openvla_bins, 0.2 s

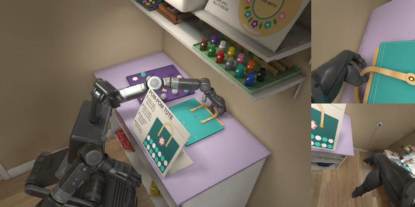R -129 325 1148, 2 73 68, 100 2 -6, 96, tips 15 -12 123, 21 106 124, 4 106 125, -13 107 122, -28 104 102. L 393 60 1728, 0 71 71, -95 -22 23, 28, tips 15 -26 124, 23 -68 126, 6 -68 126, -10 -40 66, -21 -39 60. Base. Camera 2060, -3 -73 -68

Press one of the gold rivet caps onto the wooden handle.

128 128 128 128 128 128 255 128 128 128 128 128 128 128 128 128 128 128 128 128 128 128 118 112 119 128 134 135 70 128 127 128 128 129 127 128 129 127 128 128 128 128 128 128 128 128 128
